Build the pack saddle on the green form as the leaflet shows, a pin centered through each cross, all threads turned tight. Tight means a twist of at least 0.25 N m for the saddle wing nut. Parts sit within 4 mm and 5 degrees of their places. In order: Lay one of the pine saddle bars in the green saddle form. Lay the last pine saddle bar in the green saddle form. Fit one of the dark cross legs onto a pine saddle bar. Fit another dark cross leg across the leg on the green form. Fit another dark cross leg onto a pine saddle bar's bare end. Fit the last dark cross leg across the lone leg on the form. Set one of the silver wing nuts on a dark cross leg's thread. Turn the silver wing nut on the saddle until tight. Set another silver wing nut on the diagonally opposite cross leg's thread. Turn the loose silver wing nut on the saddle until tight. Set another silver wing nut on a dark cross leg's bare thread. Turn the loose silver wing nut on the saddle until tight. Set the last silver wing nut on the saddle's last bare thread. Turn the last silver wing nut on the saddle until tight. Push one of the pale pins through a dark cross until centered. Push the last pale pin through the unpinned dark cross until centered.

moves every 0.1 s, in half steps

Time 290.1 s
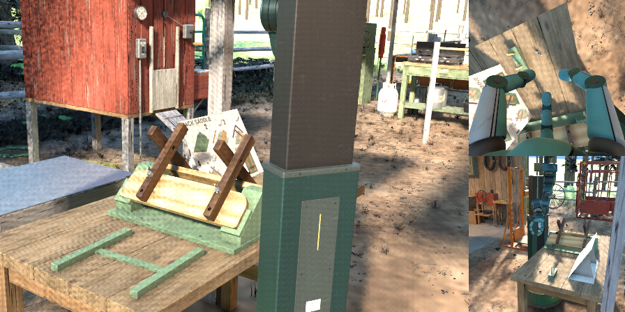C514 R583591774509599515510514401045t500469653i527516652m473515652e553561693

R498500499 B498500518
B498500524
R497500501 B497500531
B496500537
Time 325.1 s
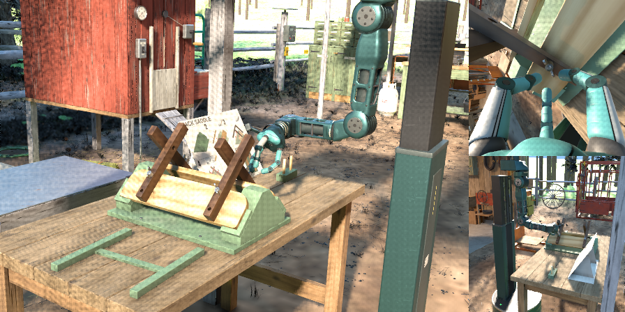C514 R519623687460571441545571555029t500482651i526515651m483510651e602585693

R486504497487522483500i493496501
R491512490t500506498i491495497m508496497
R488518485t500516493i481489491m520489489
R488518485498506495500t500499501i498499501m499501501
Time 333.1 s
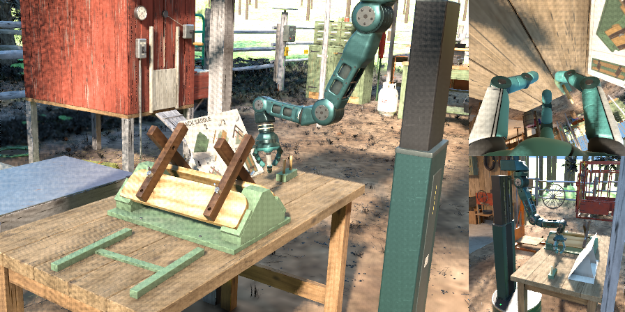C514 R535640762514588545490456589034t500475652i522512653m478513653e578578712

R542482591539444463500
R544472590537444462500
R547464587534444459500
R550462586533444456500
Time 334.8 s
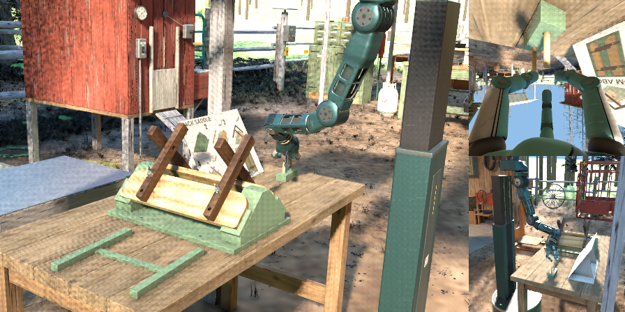C514 R554638799504553585415457530034t500475652i522512653m478513653e582579712

R502538507
R501528503
R501516498
hold
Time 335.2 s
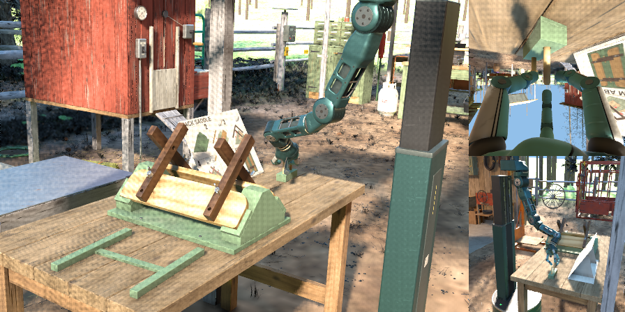C514 R554644800504553585415458530034t500475652i522512653m478513653e580578715

R500500500
hold
hold
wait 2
R499500502
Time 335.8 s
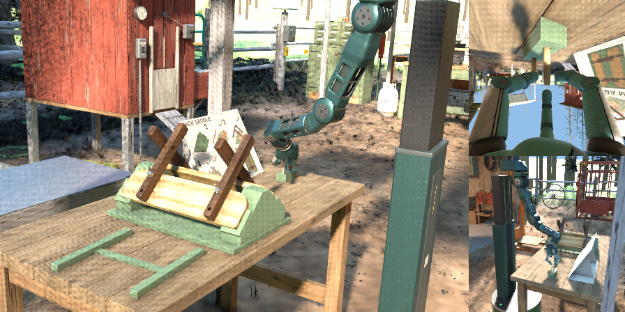C514 R554644800504553585415457530034t500475652i522512653m478513653e580578715

hold
hold
hold
Rt500505500i495497500m505497500
R501498498500502500500t500511500i490494500m510494500
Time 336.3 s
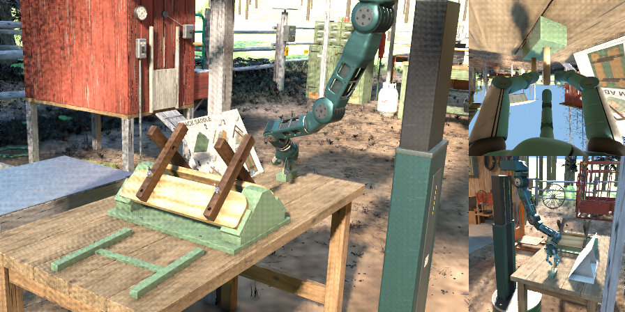C514 R554644800504553585415458530029t500477652i520511653m480512653e579578715

Rt500502499i496498498m504498498
Rt500506498i492495496m509495496
Rt500503500i497498500m503498500
Rt500503501i499499502
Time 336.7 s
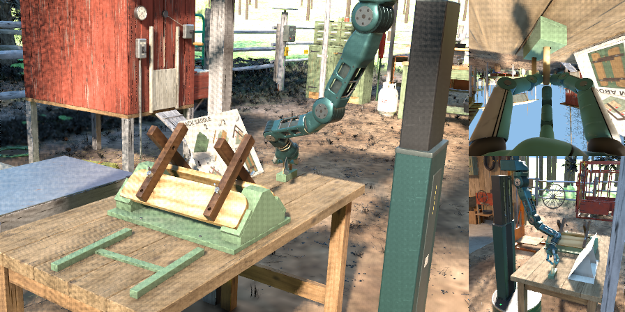C514 R554644800505553585415457531014t500484652i513507651m488507651e579578715

Rt500498501i503502502m498501502
Rt500500499i498499498m501499498
Rt500507497i491495495m508495495
hold
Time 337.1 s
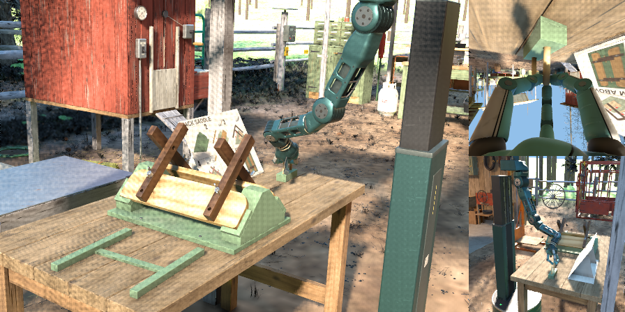C514 R554644800505553585415458531009t500485651i511506650m491505649e579578715

Rm506496498
hold
Rt500500501i500500501m499500501
Rt500498501i501501501m498501501
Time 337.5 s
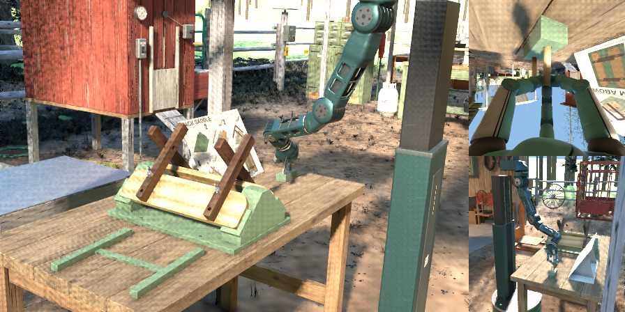C514 R554644800505553585415458531002t500489651i508505650m493504649e579578715

Rt500499501m498501501
Rm499500501
R500496500t500497502i504502503m495503503
R500478500i504502502
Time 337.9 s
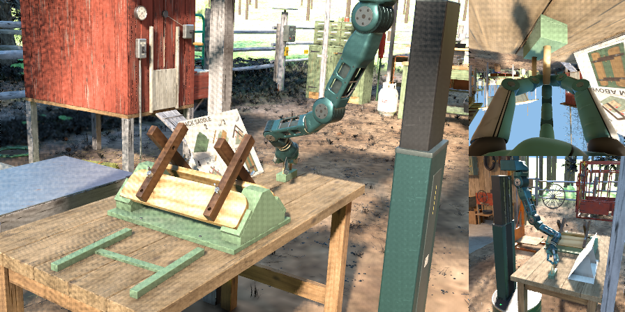C514 R554644800505553585415458531008t500487652i510506652m490506651e579578715

R500458500t500498501
R497444497499502502500
R490444488498504506500
R467452463493516521500
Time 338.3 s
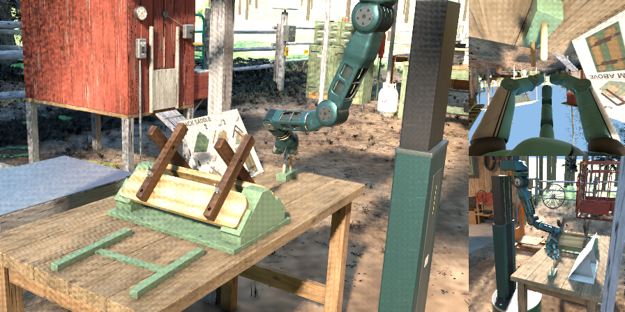C514 R553633798505554584417455534012t500486652i512507652m488507653e582579712

R444466431487528538500
R427480406482538551500
R420490391478542556500
R418494386475544557500
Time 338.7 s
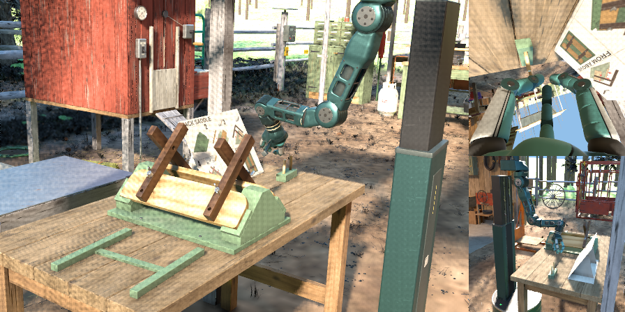C514 R538629779504567574449438559012t500486652i512507652m487507653e581580709

R422494385474542554500
R425494384470542553500
R425492384469542551500
R425488384469544551500
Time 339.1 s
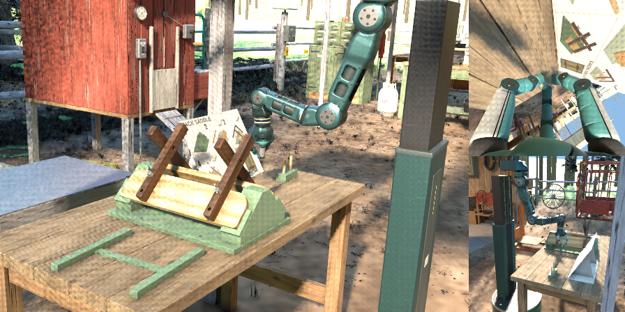C514 R524628758499579562487439578012t500486652i512507652m487507653e580580705

R425484382468544548500
R428482381466544547500
R428480381464544547500
R430480381464544547500
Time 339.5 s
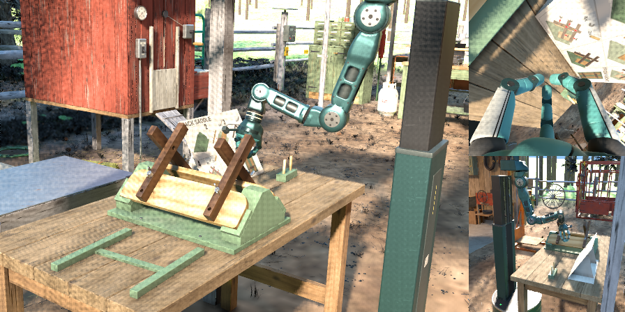C514 R507624730486589543534464587012t500486652i512507652m487507653e582581700

R430478381462544546500
R430476381461544543500
R429474383459544543500
R427472385457546544500
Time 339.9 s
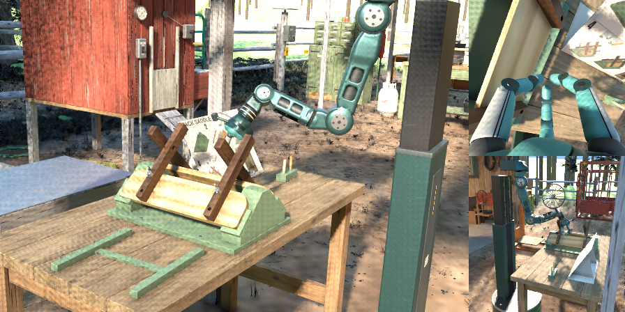C514 R493619706469592526565501576012t500486652i512507652m487507653e585583695

R426472386456546546500
R421472393454544545500
R422474404455542543500
R429476426461534539500
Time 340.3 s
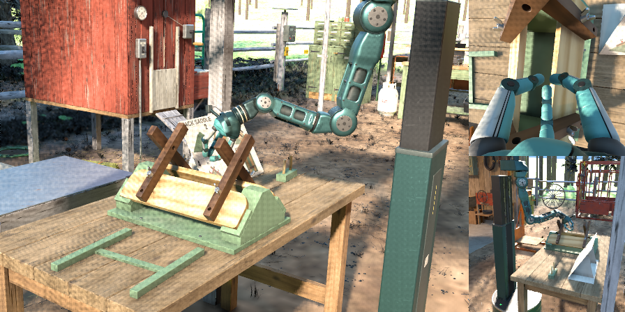C514 R477613686448585511578541547012t500486652i512507652m487507653e586583691

R442482448468524531500
R465490473481514519500
hold
hold
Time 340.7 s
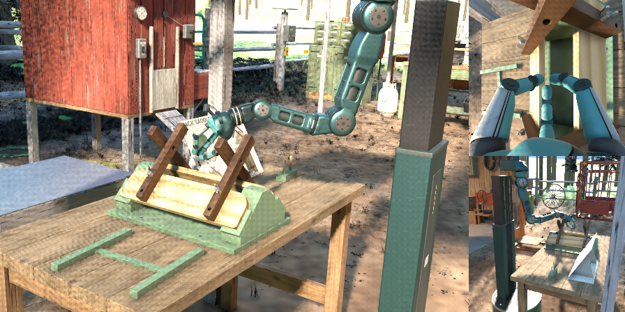C514 R471611680440580506576554535012t500486652i512507652m487507653e584582690

hold
R517506525512492491500t500497500i503501500m498501500
R534512553522484480500t500492500i507504500m493504500
R553518583534476470500t500490500i509505500m491505500
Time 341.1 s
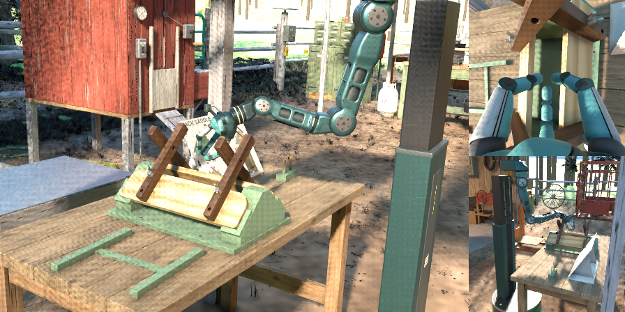C514 R475613687447584511578544545021t500481652i516509652m484509652e585583691

R564522599539470463500t500492500
R570522608541464462500
R570522612539462461500
R570522612539460461500
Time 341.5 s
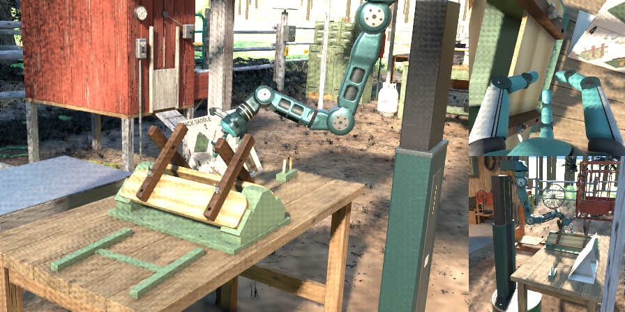C514 R490618710465590524569507572033t500475652i521512652m478512653e586583695

R570522612538460460500
R572522613538462458500
R573520615536462458500
R573518615534462457500
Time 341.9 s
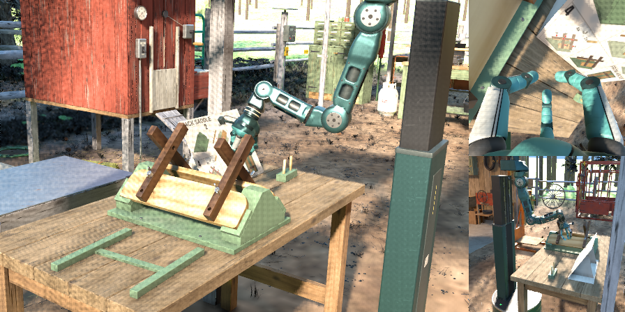C514 R503621730479590538548475584033t500475652i522512652m478512653e583582700

R573518615534462457500
R576516614533462456500
R576514614533462456500
R576512614531462454500
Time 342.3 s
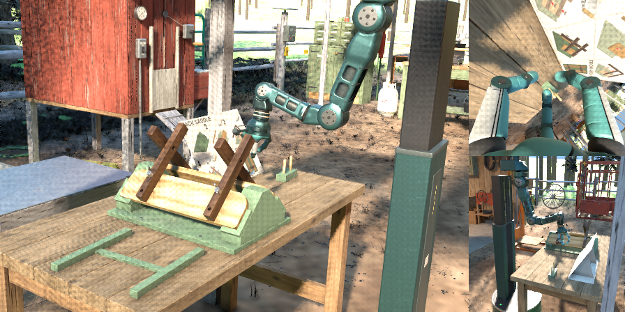C514 R521625756493583556508445583033t500475652i522512652m478512653e582581705

R578510615529462453500
R578506615529462453500
R581504612528462451500
R583500612527460448500
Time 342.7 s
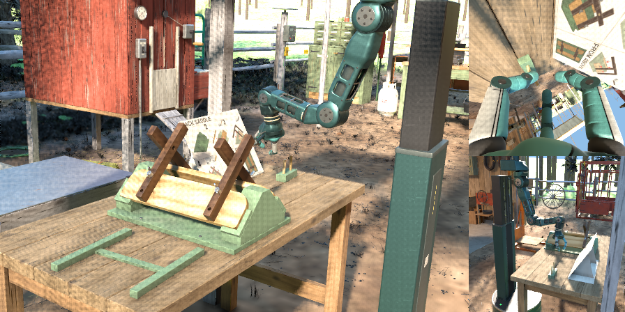C514 R537626779501572569466435568033t500475652i522512652m478512653e582580709

R583496612525462447500
R584496611526462446500
R582498608524462445500
R580510598521462448500
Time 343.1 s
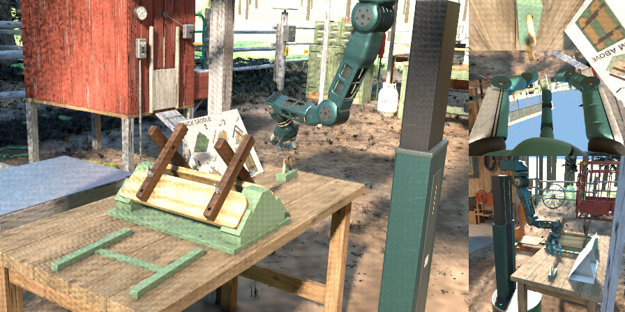C514 R552626799505561579433443548033t500475652i522512652m478513653e583579713

R570522584519468454500
R546540550513478471500
R518546521507490486500
R502532505
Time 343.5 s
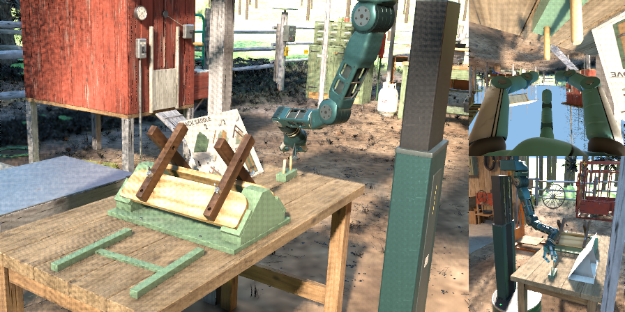C514 R563633810504554584415457531033t500475652i522512652m478513653e585579716

R497512501
hold
R500500500
R499502504
R501510515
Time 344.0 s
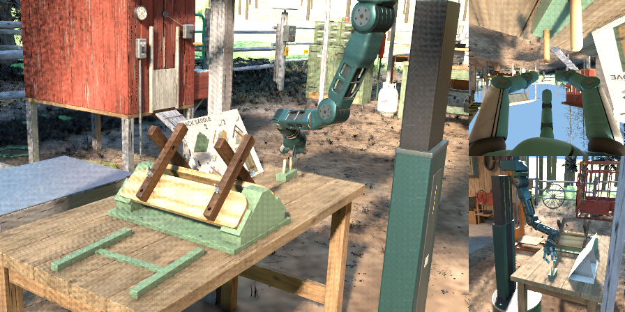C514 R562634810504553585415457531033t500475652i522512652m478513653e584579717

R502520524
R501534526
R501540522
R502538511
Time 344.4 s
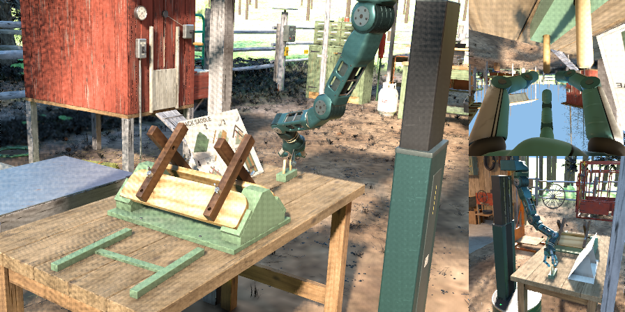C514 R563640815504553585415458531033t500475652i522512652m478513653e581575723

R501530503
hold
R498504499
hold
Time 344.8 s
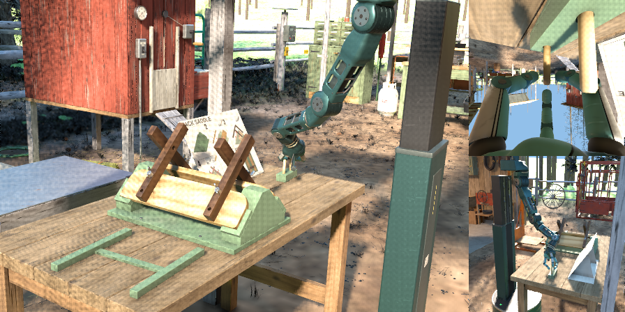C514 R563644816504553585415457531033t500475652i522512652m478513653e579574726

hold
R499500496498498499500t500503500i498499500m503498500
R500500494t500509500i493496500m508496500
Rt500505500i497498500m503498500
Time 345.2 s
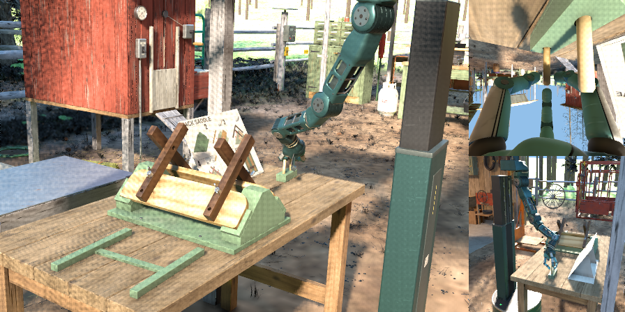C514 R563644815504553585415458530025t500480653i518511652m482510653e579574725

R501500498t500504498i494497498m506496497
Rt500502500i499499500m502499500
Rt500504500i497498500m504498500
Rt500503501i498499501
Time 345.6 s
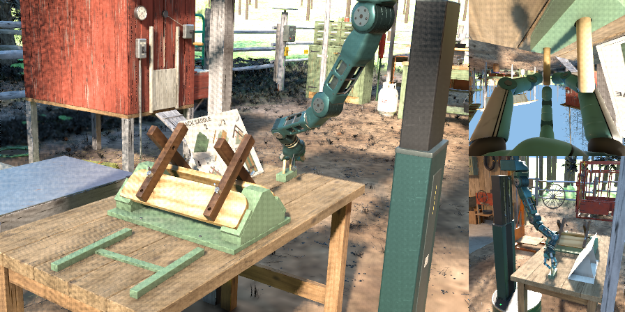C514 R563644815504553585415458530017t500484652i515509652m486508652e580574725

Rt500503500i497498500m503498500
Ri498499499m502499499
Rt500505498i494496497m506496497
Rt500506497i492495496m508495496
